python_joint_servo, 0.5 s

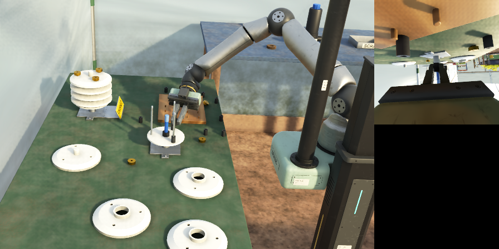R joints -31 58 43 93 32 55 59, 137 554 55, -83 30 -47, -34 -94 0, 13. Torso joints 495. Base. Camera -1235 608 774, 88 -6 -47, -3 -100 6
arm.servo_j([-0.539, 1.012, 0.754, 1.624, 0.556, 0.954, 1.024])
arm.gripper.move(0.013)
torso.move(0.495)
base.move(0.000, 0.000, 0.000)

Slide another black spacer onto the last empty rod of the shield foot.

arm.servo_j([-0.671, 0.968, 0.783, 1.355, 0.453, 1.271, 1.193])
arm.gripper.move(0.000)
